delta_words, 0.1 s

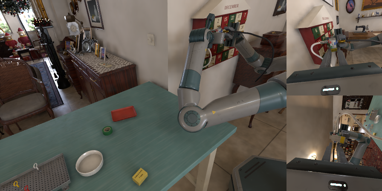R 420 159 843, -62 -30 -72, -17 95 -26, 20. L 387 195 857, 64 21 74, 77 -4 -64, 24. Camera 580, -5 51 86, 100 9 0

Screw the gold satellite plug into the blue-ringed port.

R right 1 away 1 tipaway 9 ccw 1 tipright 8 L left 1 up 2 near 2 tipnear 4 tipleft 4 close 23
